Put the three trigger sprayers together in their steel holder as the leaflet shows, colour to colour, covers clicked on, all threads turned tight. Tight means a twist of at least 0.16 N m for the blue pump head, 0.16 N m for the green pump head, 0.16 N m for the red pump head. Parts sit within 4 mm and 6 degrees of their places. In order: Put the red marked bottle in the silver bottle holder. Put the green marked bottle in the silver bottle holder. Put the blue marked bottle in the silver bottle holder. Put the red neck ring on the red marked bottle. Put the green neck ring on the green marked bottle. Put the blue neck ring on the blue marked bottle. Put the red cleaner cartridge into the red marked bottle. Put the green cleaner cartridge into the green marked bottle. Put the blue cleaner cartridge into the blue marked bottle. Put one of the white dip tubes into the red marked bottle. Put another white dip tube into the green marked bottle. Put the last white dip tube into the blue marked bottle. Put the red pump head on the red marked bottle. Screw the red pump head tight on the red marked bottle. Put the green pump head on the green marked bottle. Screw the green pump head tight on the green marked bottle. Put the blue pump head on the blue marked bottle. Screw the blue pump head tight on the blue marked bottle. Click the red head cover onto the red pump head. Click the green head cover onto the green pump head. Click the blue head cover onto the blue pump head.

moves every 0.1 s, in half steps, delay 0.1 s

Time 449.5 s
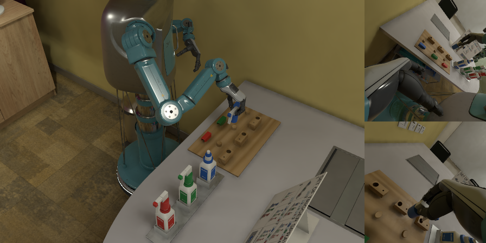C544 R549768549501600501581500441010t515535624i521559626m504559625e480742516 L499774650454522414423442526096t515512623i521394624m504394625e430751706

R452466407e428444424
R450468406
R450468406
R450466404
R452466407
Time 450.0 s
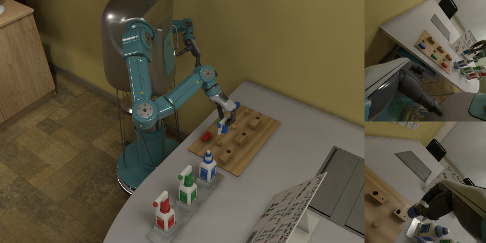C544 R536759523500600500581500442010t515535624i521559626m504559625e459725496 L499774650454522414423442526096t515512623i521394624m504394625e430751706

R457470418
R465474432e456300475
R466474436e475296503
R460474425e469322524
R454482413
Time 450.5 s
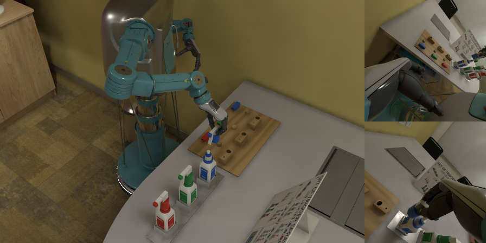C544 R525752503500600500581500442010t515535624i521559626m504559625e444681488 L499774650454522414423442526096t515512623i521394624m504394625e430751706

R466510436
R482534468502500500500
R496530487
R499514496t500510497
hold
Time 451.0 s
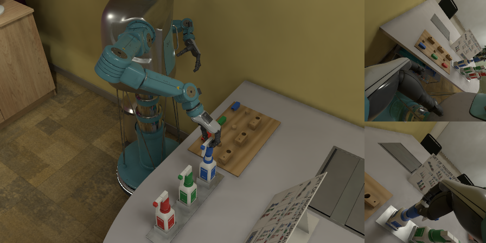C544 R519756492500600501581501442010t515535624i521559626m504559625e439667492 L499774649454522414423442526096t515512623i521394624m504394625e430751706

hold
R502500500
hold
hold
R500502500
R500512500499500496500
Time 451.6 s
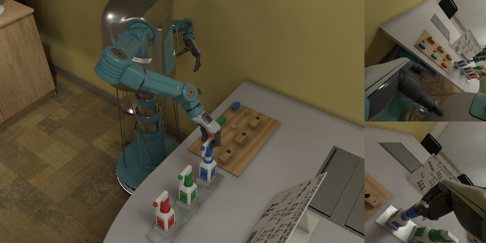C544 R519756492500600501581500442010t514535624i521559626m504559625e439668491 L499774650454522414423442526096t515512623i521394624m504394625e430751706

R500522500497500493500
R500520502
R500514502498500498500
R500516500
R500520500
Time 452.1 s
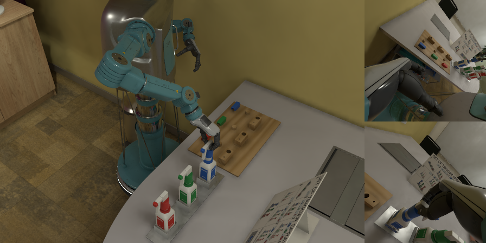C544 R519760492503600499581497442010t514535624i521559626m504559625e439671490 L499774650454522414423442526096t515512623i521394624m504394625e430751706

R500514500
hold
hold
hold
hold
R500504498502538500500
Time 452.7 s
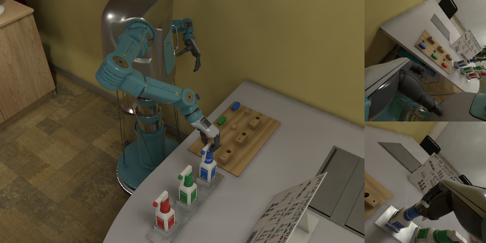C544 R519762492504600499581496442010t514535624i521559626m504559625e439673490 L499774650454522414423442526096t515512623i521394624m504394625e430751706

R500504498502576500500
R500504498500594500500
R500504498500596500500
R498504498500598500500
R498504500500594502500
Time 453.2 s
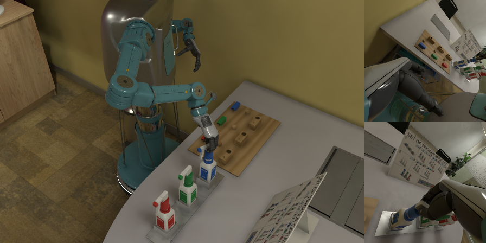C544 R519762492504600498533497406010t513535624i521558625m504560625e445695487 L499774650454522414423442526096t515512623i521394624m504394625e430751706

R500504502499576504500e563590523
R502506502500556502500e553528511
R500504502500546502500t503510498e547476497
R498504500500544502500e546458495
R498504498500548502500e546454497
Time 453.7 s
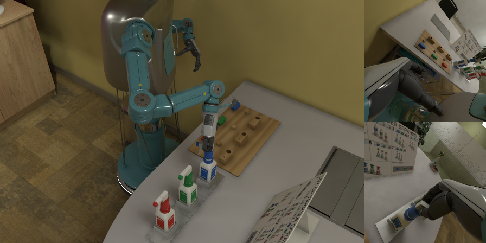C544 R519762492501600497471497404010t513535624i521558625m504560625e459710490 L499774650454522414423442526096t515512623i521394624m504394625e430751706

R498504498500556500500e547456501
R498504498500560500500e546464505
R498504498500548500500e532474504
R498504500502526500500t504510497
hold
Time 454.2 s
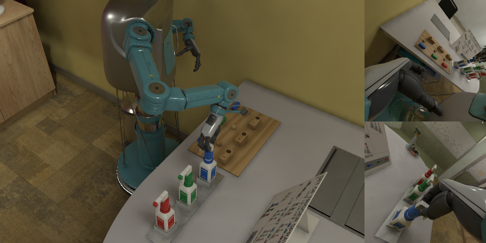C544 R519762491499600496431497428010t513534625i521558625m504560625e470700491 L499774650454522414423442526096t515512623i521394624m504394625e430751706

hold
hold
R500504500500488502500t502505499i500497499m500498500
R500504500500476502500t499500500i500499500m500500501
R500504500500470500500t500499500i500501500m500501500
